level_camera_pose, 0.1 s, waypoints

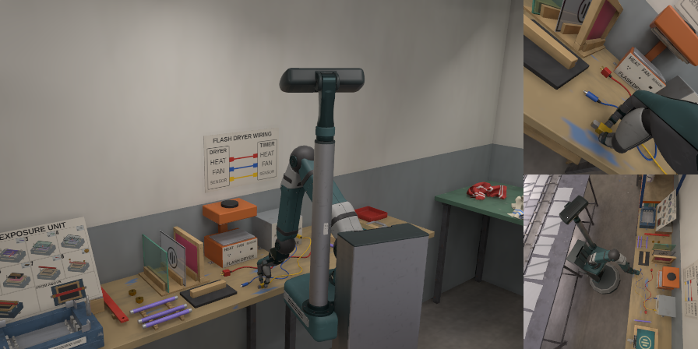R 16 917 1747, -3 100 -2, -52 0 86, 2, tips 15 35 124, 16 60 125, 7 45 63. Base. Camera 936, 0 26 97, 100 -1 0
R504729687497600498448500586002t500500500i500500500m500500500 B500500500

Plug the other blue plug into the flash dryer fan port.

R504729687497600498449500586007t500496500i500504500m500499500
